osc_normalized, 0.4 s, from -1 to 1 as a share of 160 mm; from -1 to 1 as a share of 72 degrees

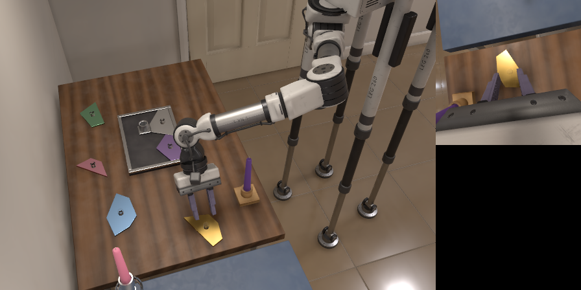R 836 226 58, 12 48 -87, 97 -24 -1, 36. Base. Camera 1179 808 1030, -38 -57 -73, -83 56 0

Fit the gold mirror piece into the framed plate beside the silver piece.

[0.003, 0.009, -0.022, 0.000, 0.000, 0.000, 0.34, 0.000, 0.000, 0.000]
